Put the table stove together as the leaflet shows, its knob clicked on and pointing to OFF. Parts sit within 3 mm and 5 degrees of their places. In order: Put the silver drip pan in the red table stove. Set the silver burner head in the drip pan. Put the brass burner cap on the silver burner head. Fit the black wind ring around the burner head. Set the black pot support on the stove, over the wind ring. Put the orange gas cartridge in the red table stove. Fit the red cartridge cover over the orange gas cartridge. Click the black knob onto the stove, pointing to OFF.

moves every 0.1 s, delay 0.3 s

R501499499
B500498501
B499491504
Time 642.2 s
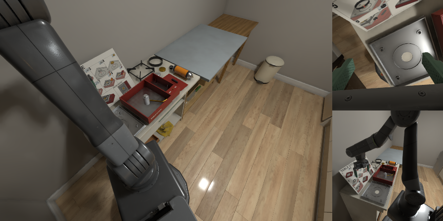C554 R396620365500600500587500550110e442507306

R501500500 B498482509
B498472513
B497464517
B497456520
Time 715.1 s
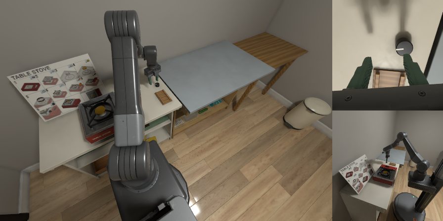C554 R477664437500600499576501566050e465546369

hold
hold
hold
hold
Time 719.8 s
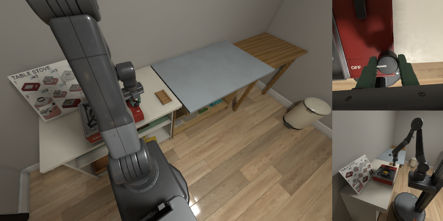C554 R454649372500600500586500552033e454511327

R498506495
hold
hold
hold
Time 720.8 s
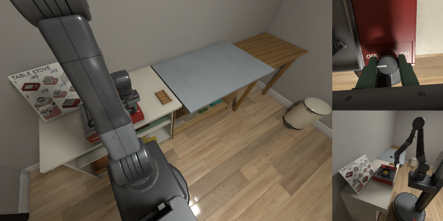C554 R450652363500600500587500550033e451510323

R500504499
R501509499
R501510499
R500509499
R500508499
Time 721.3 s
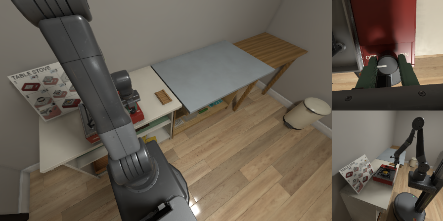C554 R450653364500600501587500550033e451511324

R500509499
R500511499
R500514499
R500514499
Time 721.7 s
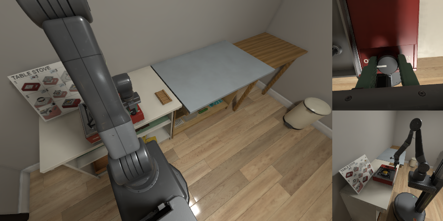C554 R450657363500600500587500550033e449513327

R500512499499500499500
hold
hold
R500507499
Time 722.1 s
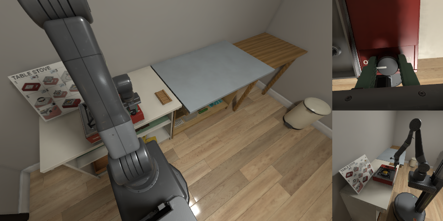C553 R450658364499600501587500550034e448513329

R500503499
R500501499
R500498499
hold
hold
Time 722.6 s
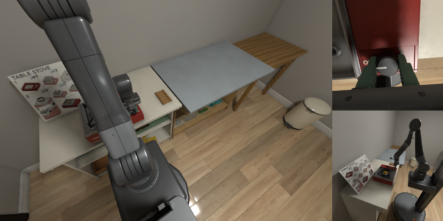C554 R450658364500600501587500550033e448513328

R500498499499500500512
hold
hold
hold
hold
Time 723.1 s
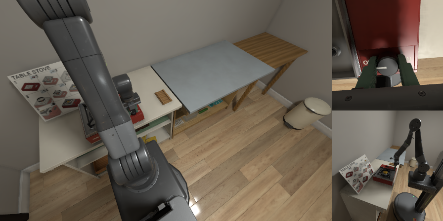C554 R450658363500600500587500550033e448513328

hold
R500490499
R500478499
R498465497
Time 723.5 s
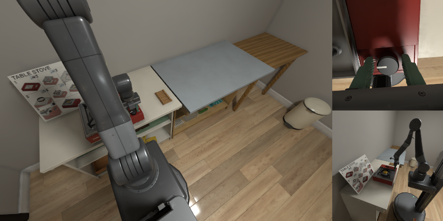C554 R450657363500600500587500550045e449513328

R495457494501500500540
R490453488500500500540
R486453484500500500540
R483456481500500500540
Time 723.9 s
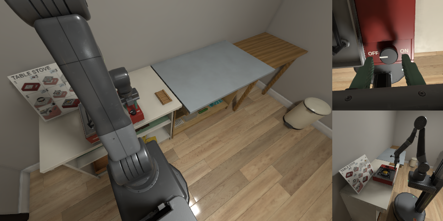C554 R450647363500600500587500550045e452509319

R482459480500500500540
R484464483499500500529
R486470486
R490480490
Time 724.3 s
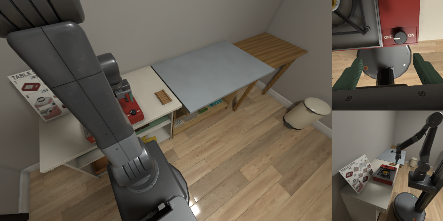C554 R443627356500600501587499550085e461502297

R494487494
R497494497
hold
hold
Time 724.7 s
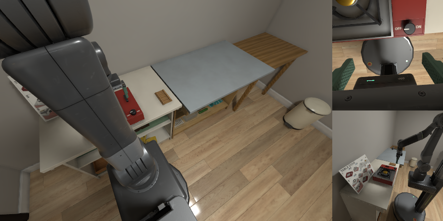C553 R438616351501600500587499550110e468500285

hold
hold
hold
hold
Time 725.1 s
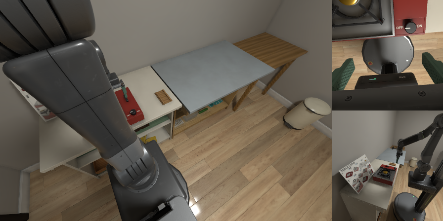C554 R438615350500600500587500550110e469500284

hold
hold
hold
hold
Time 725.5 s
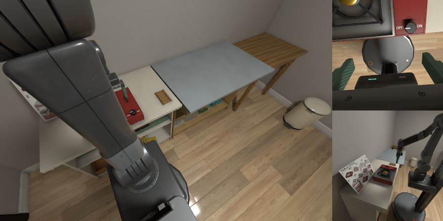C554 R438615350500600500587500550110e469500284

hold
hold
hold
hold
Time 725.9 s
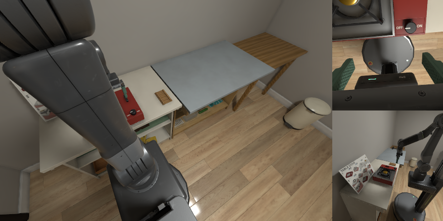C554 R438615350500600500587500550110e469500284

done
